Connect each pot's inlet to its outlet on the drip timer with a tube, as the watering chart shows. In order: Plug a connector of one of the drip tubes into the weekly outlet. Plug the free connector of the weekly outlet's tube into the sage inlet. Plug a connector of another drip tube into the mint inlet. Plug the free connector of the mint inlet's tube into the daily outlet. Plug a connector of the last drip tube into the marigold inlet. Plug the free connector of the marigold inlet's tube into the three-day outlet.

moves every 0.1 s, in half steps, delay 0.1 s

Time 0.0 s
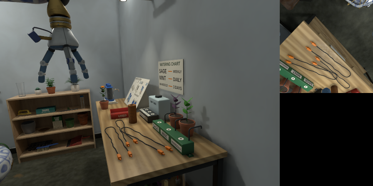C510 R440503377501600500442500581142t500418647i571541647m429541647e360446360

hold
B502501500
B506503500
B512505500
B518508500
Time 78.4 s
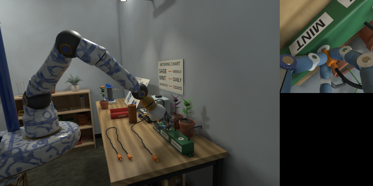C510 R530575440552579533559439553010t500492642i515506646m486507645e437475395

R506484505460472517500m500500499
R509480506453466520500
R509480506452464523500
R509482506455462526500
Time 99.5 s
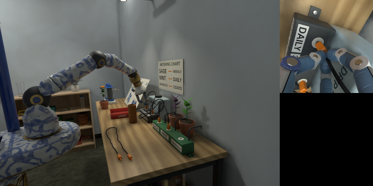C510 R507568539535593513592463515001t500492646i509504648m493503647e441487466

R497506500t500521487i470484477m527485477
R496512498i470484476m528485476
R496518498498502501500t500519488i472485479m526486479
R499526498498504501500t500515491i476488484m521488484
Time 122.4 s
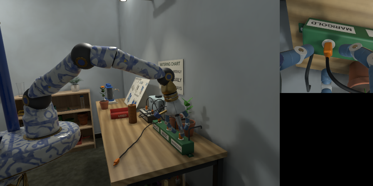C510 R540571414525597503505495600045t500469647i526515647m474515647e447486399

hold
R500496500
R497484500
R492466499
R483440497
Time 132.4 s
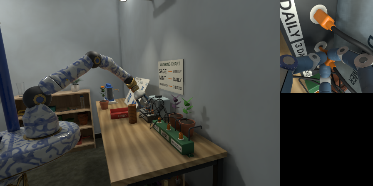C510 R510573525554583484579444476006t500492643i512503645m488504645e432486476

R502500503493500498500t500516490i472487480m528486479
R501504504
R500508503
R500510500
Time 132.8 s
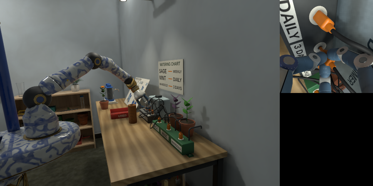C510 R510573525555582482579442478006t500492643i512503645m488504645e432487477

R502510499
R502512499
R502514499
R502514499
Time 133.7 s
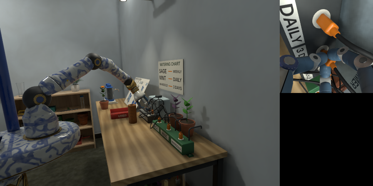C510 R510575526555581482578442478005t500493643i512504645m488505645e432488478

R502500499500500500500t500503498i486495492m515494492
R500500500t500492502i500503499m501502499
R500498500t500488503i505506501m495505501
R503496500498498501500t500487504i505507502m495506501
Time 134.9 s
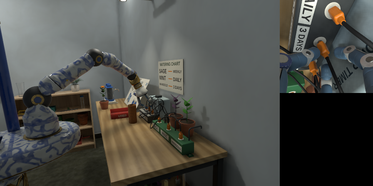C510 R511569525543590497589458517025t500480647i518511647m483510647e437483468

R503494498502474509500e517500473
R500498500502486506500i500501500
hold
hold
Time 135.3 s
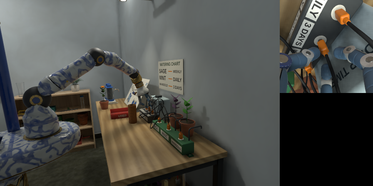C510 R511568524537593503588463531024t500480647i518511647m483510647e441483461

Ri499500500
R500498500
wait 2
Rt500505500i496497500m504498500
hold
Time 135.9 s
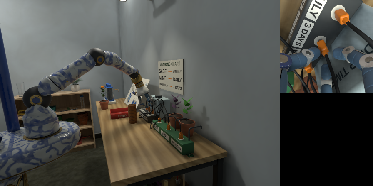C510 R511568524537593503588464530023t500480647i516510647m483510647e441483461

Rt500505500i496497500m504498500
Rt500505500i495497500m504497500
Rt500505500i496497500m504497500
Rt500505500i495497500m505497500
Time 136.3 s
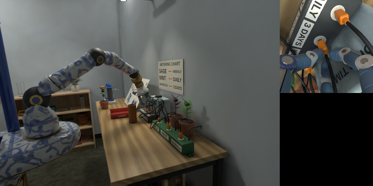C510 R511568525537593503588464530011t500487647i512507647m488507647e441483461

Rt500505500i495497500m505498500
Rt500501500i495497500m505498500
Ri494496499m505497499
Rt500500499i498498499m506497499
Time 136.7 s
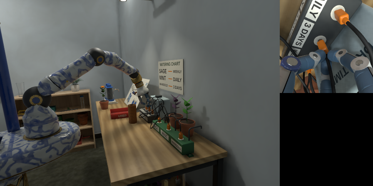C510 R511568525537593503588463530004t500490648i509506648m492505647e441483461

Rm507497499
Rt500508497i490494494m509496495
R500504500t500509496i487493493m510495493
R500508500i485493492m510495493
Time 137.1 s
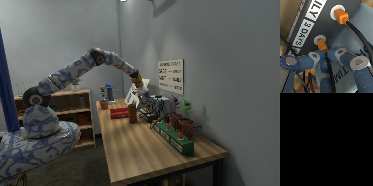C510 R511568524537593503588463530002t500490647i510504648m493503648e441483461

R500514500t500506497i488494494m508496495
R498520501500502500500
R497526500500506500500
R499532498498512501500
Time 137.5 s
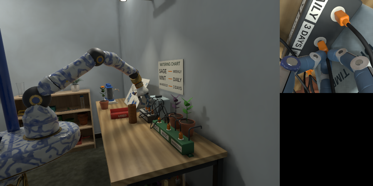C510 R511569525538592504588463530002t500491646i509505648m493504647e441483462

R500536500498516501500
R502542499498522501500
R498540501500524503500
R502542503498524504500
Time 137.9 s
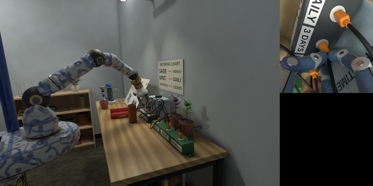C510 R510571524539592499591462517002t500494645i508508648m492506647e440485465

R502542503498522504500
R504542502498516504500t500503499i488489494m511491494
R503536500498510504500t500504499i487489493m512490494
R504526499t500504498i486488492m513490493
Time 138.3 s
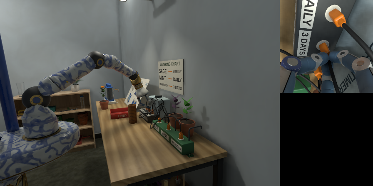C510 R510571525538592494592462505002t500495644i508509647m492507647e439487468

R504516499498502504500t500505498i485487491m514489492
R504508499t500503499i489490494m511491495
R504506499t500503499i490491495m510493495
R504506499
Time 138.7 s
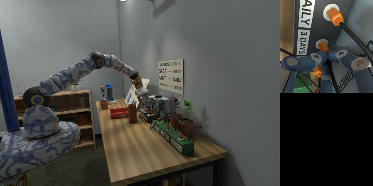C510 R510570525537592493593463504002t500493646i508507648m492505647e439487469

R503506500
hold
R502508499
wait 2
R500500500500500500500
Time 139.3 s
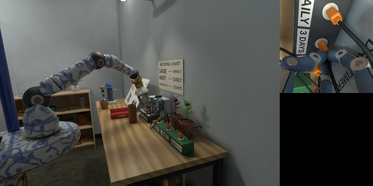C510 R511570525537593493593463504002t500492646i508506648m491505647e439487469

hold
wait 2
R500500500
hold
Rt500506497i489492493m511494494
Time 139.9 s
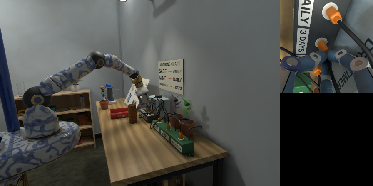C510 R511569525537593492593463504002t500492646i508506648m491505648e439487469

Rt500507497i488492493m512493494
R500502500t500506497
R500506500t500497499i498497496m503499497
R502510499t500482501i513506499m487508499
Rt500473501i523512499m478513499
Rt500476501i525513500m476514500
Ri521512499m485509500
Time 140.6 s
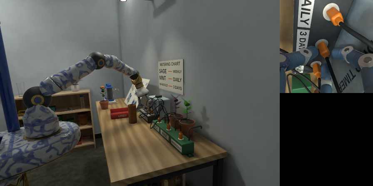C510 R511571525537593492593463504034t500472647i520511647m479512647e439488469

Ri516510498
Ri513511499
R504496502500502500500i512512500
Ri512512501
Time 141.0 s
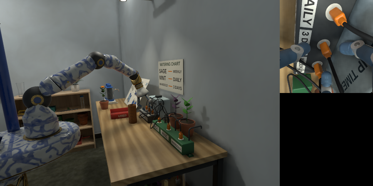C510 R510571524537593492593463504054t500464647i530513644m469518647e439487469

R504492505i511513501
R499480506i511514502
R492462506
R480432507i509514501
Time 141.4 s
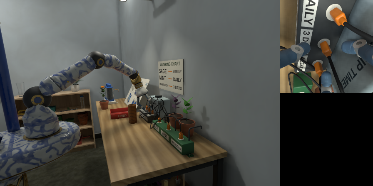C510 R509569525537593491593463505057t500464647i534516646m469518647e439487469

R472406509503502500500
R469396505i503507500
R470394500501500504500i498500501
R462400486502500513500i492492501
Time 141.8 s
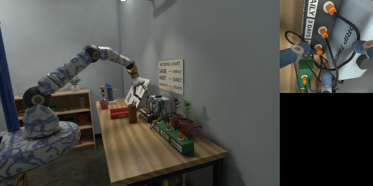C510 R504550526537593492593463504065t500464647i541528646m469518647e433478467

R451408471505500521500i491490500
R439420458503500525500
R429428451503500528500e481456447
R425434449501500529500e478458447
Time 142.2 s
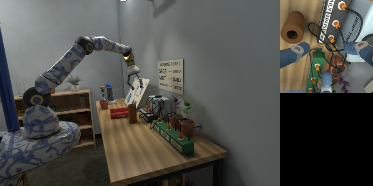C510 R491531519523597495597477503057t500464647i532519647m469518647e428468459

R425436446503502528500e473460450
R426438450503502525500
R428440454505502521500
R441452467503500515500
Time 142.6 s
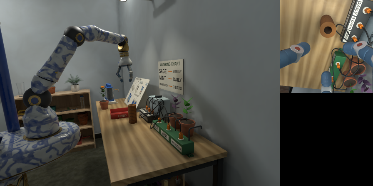C510 R475517508505600499600495502057t500464647i532518647m469518647e421459447

R456468480502500509500
R476484491
hold
hold
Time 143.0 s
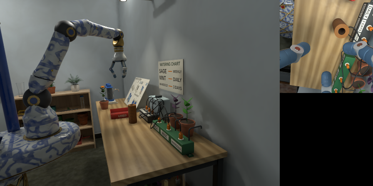C510 R467511505500600500600500502057t500464647i532518647m469518647e414453442

hold
hold
hold
hold
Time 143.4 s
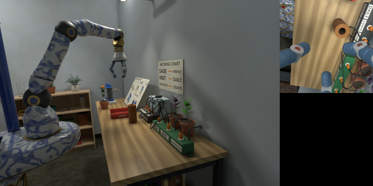C510 R467511505500600500600500502057t500464647i532518647m469518647e414454442

hold
hold
hold
hold
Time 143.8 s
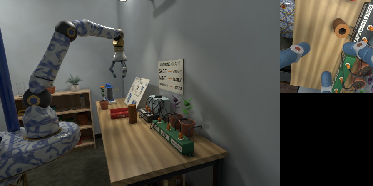C510 R467511505500600500600500502057t500464647i532518647m469518647e415454442

done
